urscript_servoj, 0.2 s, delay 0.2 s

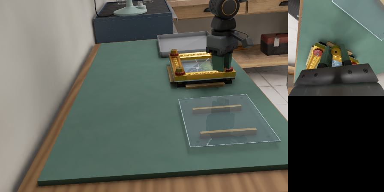R joints -29 14 110 0 55 61, 420 202 103, 1 0 -100, 53 85 1, 26. Torso joints 431. Base. Camera 362 1163 448, 30 -86 -42, -95 -29 -8
servoj([-0.5127, 0.2483, 1.9164, -0.0016, 0.9673, 1.0705])
rq_move(186)
set_torso([0.431])
set_base([0.000, 0.000, 0.0000])

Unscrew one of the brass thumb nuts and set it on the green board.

servoj([-0.5301, 0.2921, 1.9055, 0.0033, 0.9309, 1.7438])
rq_move(255)
set_base([0.000, 0.000, -0.0001])
